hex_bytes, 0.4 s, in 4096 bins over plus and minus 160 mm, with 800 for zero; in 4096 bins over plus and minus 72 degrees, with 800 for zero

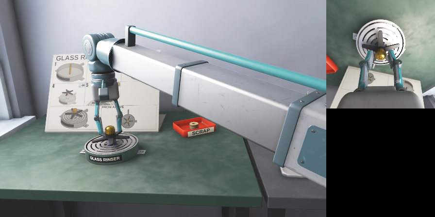R -170 280 764, 0 100 0, -98 0 -21, 40. Base. Camera 362, -2 29 96, 100 6 0

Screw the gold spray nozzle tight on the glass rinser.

800800800801800721960800800800
